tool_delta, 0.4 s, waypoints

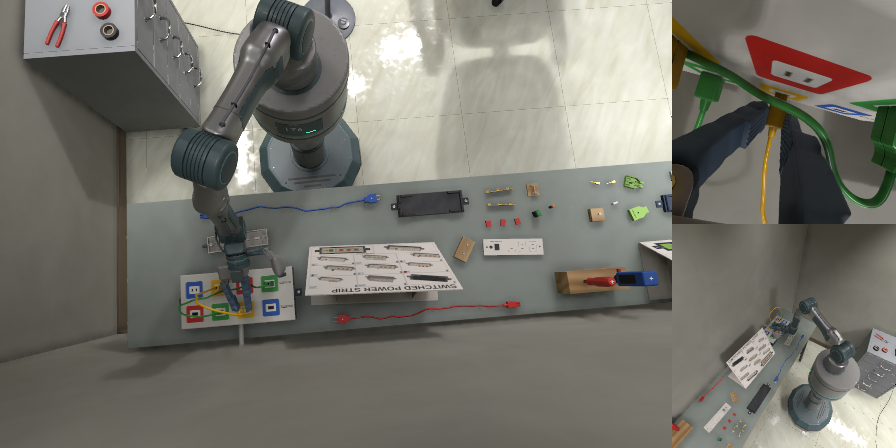R -270 1223 -82, 11 38 -92, 99 -2 12, 20. Base. Camera 1307, 1 99 14, 100 -1 0

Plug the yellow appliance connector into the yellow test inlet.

R495500498500502500490 B500500500
